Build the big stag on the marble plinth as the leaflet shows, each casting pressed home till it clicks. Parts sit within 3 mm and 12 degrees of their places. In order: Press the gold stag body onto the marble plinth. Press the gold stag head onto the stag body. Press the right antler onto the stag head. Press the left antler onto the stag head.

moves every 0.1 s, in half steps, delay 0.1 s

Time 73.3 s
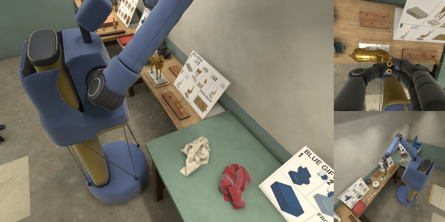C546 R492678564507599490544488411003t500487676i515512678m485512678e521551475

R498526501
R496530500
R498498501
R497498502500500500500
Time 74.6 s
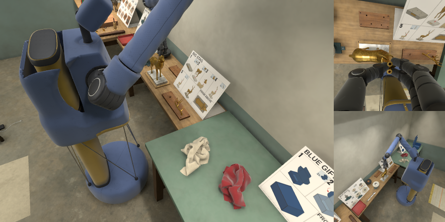C546 R492678564507599490544488411002t500488675i515513678m485513678e521551476

R495522499499500503500
R495526499
R495530499
R494536497
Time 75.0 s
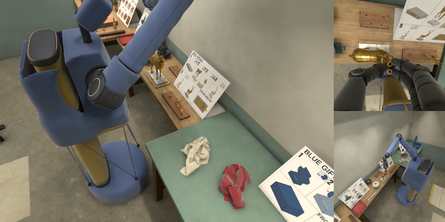C546 R492678564507599490544488411002t500488675i515513677m485513677e521551476

R498498504500500500500
hold
R498500501
hold
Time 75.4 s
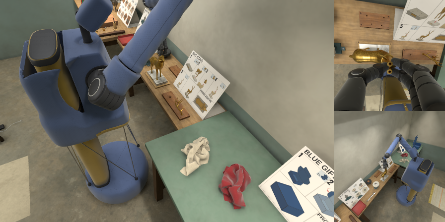C546 R492678565507599490544488411002t500488675i515513678m485513678e521551476

R496500498
hold
hold
R497498499
R497494499
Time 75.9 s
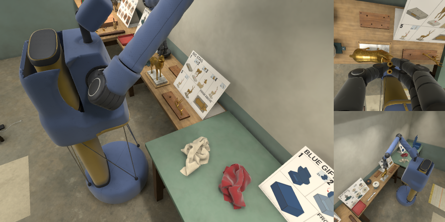C546 R492678565507599491544489411002t500488675i515513678m485513678e521551475

R496490498
R495484499
R495484499498500501500
R495488499
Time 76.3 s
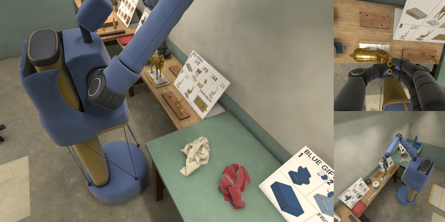C546 R492676564507599491544488411002t500488675i515513678m485513678e521551475

R495492499
hold
hold
hold
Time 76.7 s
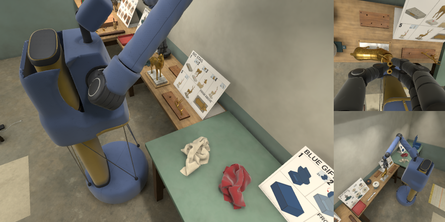C546 R491675564506599490544488411002t500488675i515513678m485513678e520550474

R499502503
R499504503499500503500
R499506503
R499508503499500503500
R498510501
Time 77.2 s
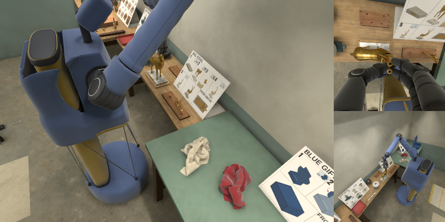C546 R491676564505599489544488411002t500488675i515513678m485513678e521551475

R498508501
R498506501
R496504500
hold
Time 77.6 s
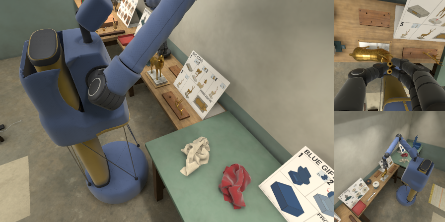C546 R492678565504599489544488411002t500488675i515513678m485513678e522552475

R498506501
hold
hold
R497502499
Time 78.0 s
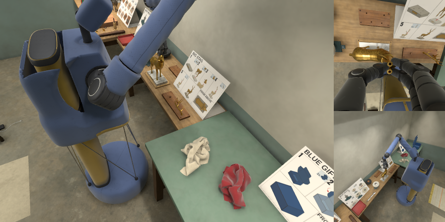C546 R492678565504599489544488411002t500488675i515513678m485513678e522552476

R497498499
R497494499
R497490499
R497492499
R496496498
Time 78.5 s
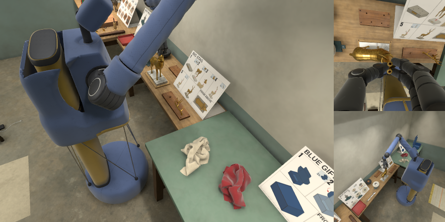C546 R492677564504599489545489411002t500488675i515513678m485513678e522552475

R496502498
R497504499
R498506501
R498504501
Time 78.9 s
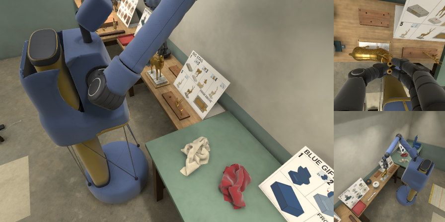C546 R492678564504599489544489411002t500488675i515513678m485513678e522552475

hold
hold
hold
R497502499
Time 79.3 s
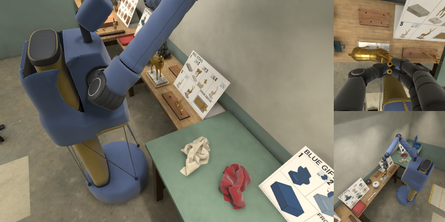C546 R492678564504599489544488411002t500488675i515513678m485513678e523553475

R497506499
R498508501
R497510502
R497514502
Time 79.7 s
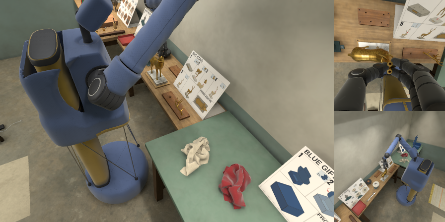C546 R492679564504599489544488411002t500488675i515513678m485513678e523553475

R497516499
R497518499
R497522502
R497524502
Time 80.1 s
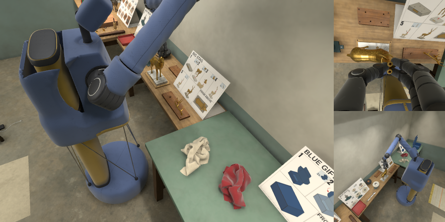C546 R492681564505599489544489411002t500488675i515513677m485513678e524554476

R497524499
R498498501500500500500
hold
hold
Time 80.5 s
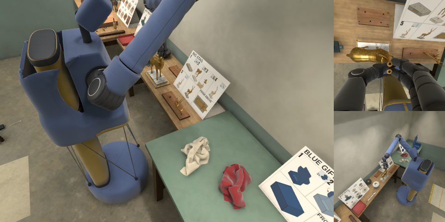C546 R492681564505599489544488411002t500488675i515513678m485513678e523554477

hold
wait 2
R497500499t500525487i500478490m500478490
Rt500511496i500491497m500491497
R499500498t500499500i500501500m500501500
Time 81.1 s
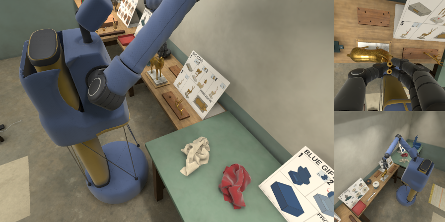C546 R492681564505599489544488411003t500488675i515513678m485513678e523554476

Rt500498500i500502500m500502500
Rt500498500i500503500m500503500
Rt500497500i500504500m500504500
Rt500492500i500507500m500507500
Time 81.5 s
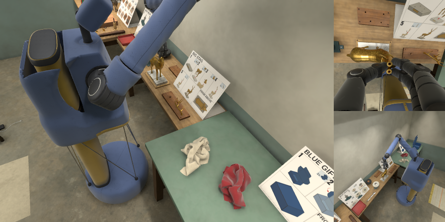C546 R492681564505599489544488411008t500485676i515515678m485515678e524554476

R497500499t500490501
Rt500490501
Rt500497501i500502500
Rt500501500m500501500
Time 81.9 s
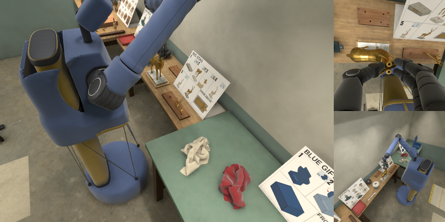C546 R492681564505599489544488411024t500475676i515521678m485522678e524554476

R497486502
R497470502
R502446496498510501500
R510428485494526501500
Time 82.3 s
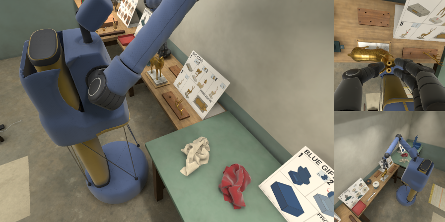C546 R492678564505599489544488411024t500476676i515522678m485522678e523553475

R525454460488552500500e485470474
R541504432480576498500e505490476
R551538417474588495500e515504482
R554552413472590491500e528520488
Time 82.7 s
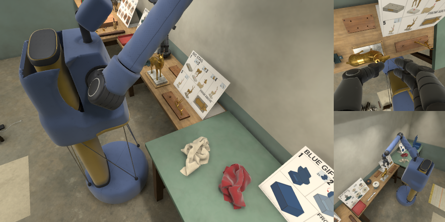C546 R497670555499598481511481402024t500476676i515522678m485522678e522548469

R550556415469590486500e529526497
R548562416467588482500e524526505
R547564422465586479500e525534515
R545568423463584475500e519532524
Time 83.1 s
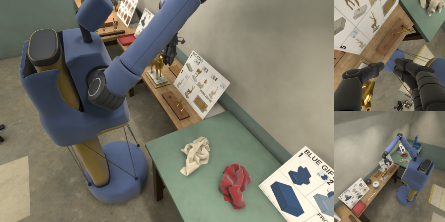C546 R508682537489592464448463423024t500476676i515522678m485522678e528552467

R545572425460580470500e523542531
R543576426458578467500e516542539
R544578428456576463500e517550546
R542578429455572462500e528564544
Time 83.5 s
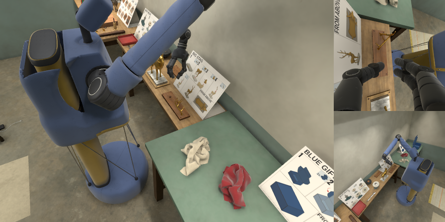C546 R518698520479583448409464479024t500476676i515522678m485522678e533561471

R533576434460560463500e519558545
R525572439466546469500e515552538
R509554456478528478500e518544522
R498536473491512489500e520534507
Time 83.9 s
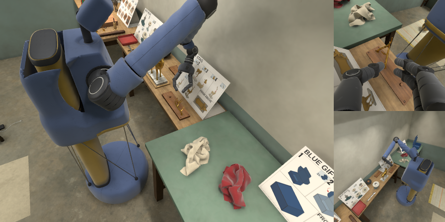C546 R526714505471572437405489530024t500476676i515522678m485522678e538572479

R495518487497502495500
R495506496499500498500
hold
hold
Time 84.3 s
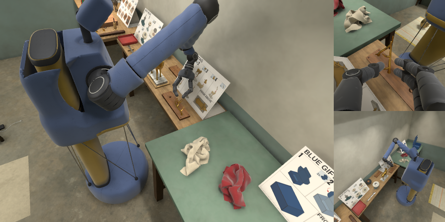C546 R526719501471570435407495536024t500476676i515522678m485522678e540576479

R496502498
R493508492500498500500
R487518486499496498500
R484526481497496499500
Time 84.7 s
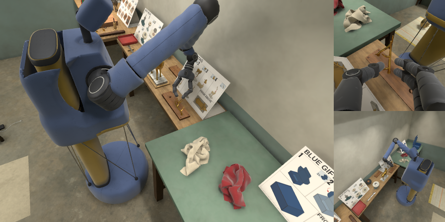C546 R526720501471570435407495536024t500476676i515522678m485522678e541577479

R485532479
R488530479500498500500
R491524484
R492514491
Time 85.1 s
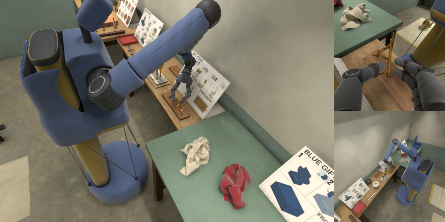C546 R523727496473569433406496534024t500476676i515522678m485522678e544582478

hold
hold
hold
Rt500504500i500495500m500495500
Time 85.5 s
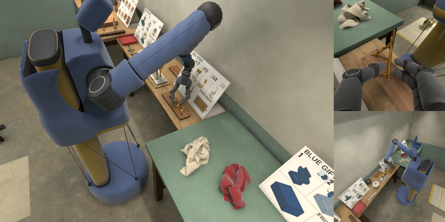C546 R523729495473570434406496534024t500476676i515522678m485522678e545583478

hold
Rt500504500i500495500m500495500
Rt500504500i500495500m500495500
Rt500504500i500495500m500495500
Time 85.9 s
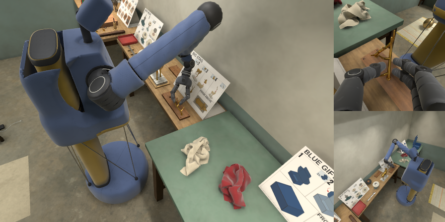C546 R523729495473570434406496534015t500480676i515517678m485517678e545583477

Rt500504500i500495500m500495500
Rt500504500i500495500m500495500
Rt500504500i500495500m500494500
Rt500499500i500499500m500499500
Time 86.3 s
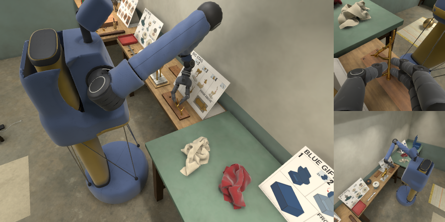C546 R523729495473570434406496534006t500484677i515512678m485513679e545583477

Rt500511495i500492496m500491496
Rt500523488i500483491m500482490
Rt500531483i500477488m500475487
Rm500476488
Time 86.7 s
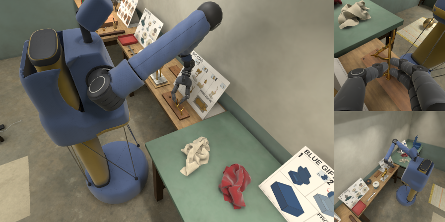C546 R523729495473570434406496534002t500486676i515510677m485511678e545583477

hold
Rt500528484
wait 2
R498486501
R498474501
R497464502e486474496
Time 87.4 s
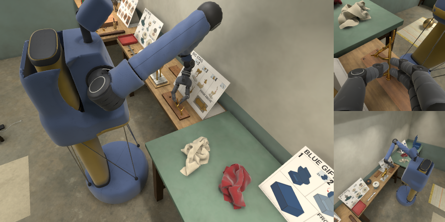C546 R523728495473570434406496534001t500487675i515510677m485511678e545583477

R496460505499502498500e485470495
R491456512502508496500e491472484
R484454523506514494500
R473446541510528490500
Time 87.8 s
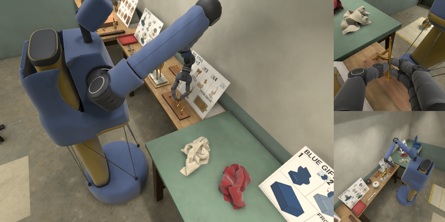C546 R522721496473571435407497536001t500487675i515510677m485511678e543576474

R462438557513540486500
R455430566514548487500
R451428570513552490500
R453426574512554493500e538518411
